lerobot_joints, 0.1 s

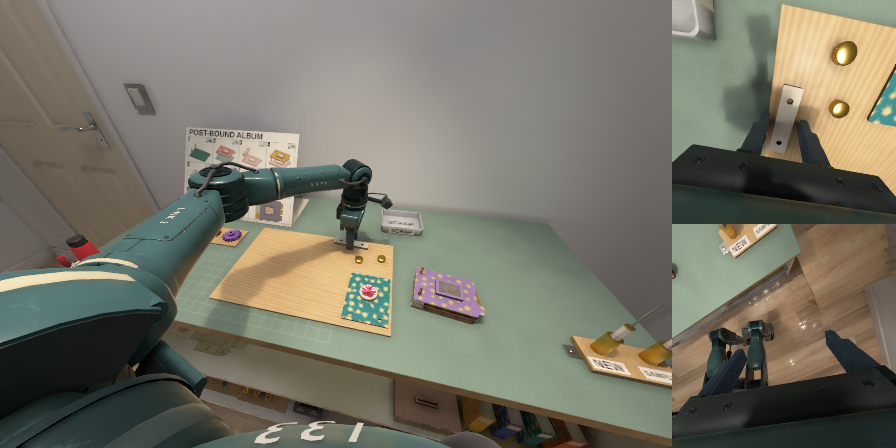R joints 15 126 0 120 129 -86 24, 304 -372 251, 0 0 -100, 0 -100 0, 110. L joints 85 35 -92 67 -92 85 -45, 574 249 21, -1 0 -100, -98 -22 1, 40. Torso joints 309. Base. Head 29 36. Camera 106 42 453, 71 39 -59, 49 -87 0
{"right_j1.pos": 14.8, "right_j2.pos": 126.2, "right_j3.pos": 0.0, "right_j4.pos": 119.9, "right_j5.pos": 128.5, "right_j6.pos": -86.3, "right_j7.pos": 23.8, "right_grip.pos": 100, "left_j1.pos": 85.0, "left_j2.pos": 35.2, "left_j3.pos": -91.9, "left_j4.pos": 67.4, "left_j5.pos": -91.7, "left_j6.pos": 84.6, "left_j7.pos": -45.2, "left_grip.pos": 36, "t1.pos": 309.1, "forward.pos": 0.0, "left.pos": 0.0, "turn_left.pos": 0.0, "pan.pos": 29.1, "tilt.pos": 36.0}

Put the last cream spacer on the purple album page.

{"right_j1.pos": 14.8, "right_j2.pos": 126.2, "right_j3.pos": 0.0, "right_j4.pos": 119.9, "right_j5.pos": 128.5, "right_j6.pos": -86.3, "right_j7.pos": 23.8, "right_grip.pos": 100, "left_j1.pos": 84.9, "left_j2.pos": 35.6, "left_j3.pos": -91.7, "left_j4.pos": 67.8, "left_j5.pos": -91.6, "left_j6.pos": 84.2, "left_j7.pos": -45.2, "left_grip.pos": 0, "t1.pos": 309.2, "forward.pos": -0.2, "left.pos": 0.2, "turn_left.pos": 0.0, "pan.pos": 29.0, "tilt.pos": 36.0}
